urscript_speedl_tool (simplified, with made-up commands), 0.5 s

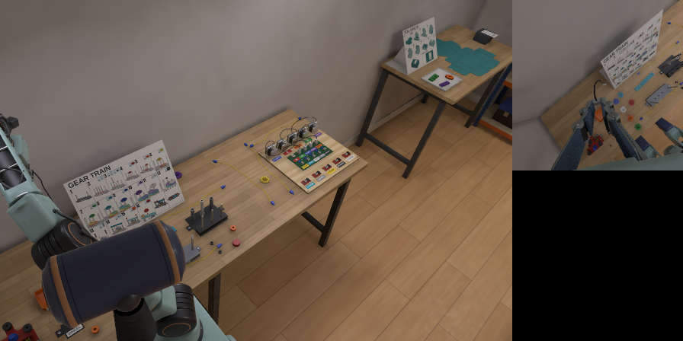R -587 876 784, -10 95 31, 96 1 29, 16. Base. Camera 1384, 7 71 70, 100 -9 0

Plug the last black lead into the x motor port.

speedl(in_tool([-0.004, 0.005, -0.018, 0.00, 0.02, -0.02]), a=5)
rq_move(255)
set_base([0.000, 0.000, 0.000])
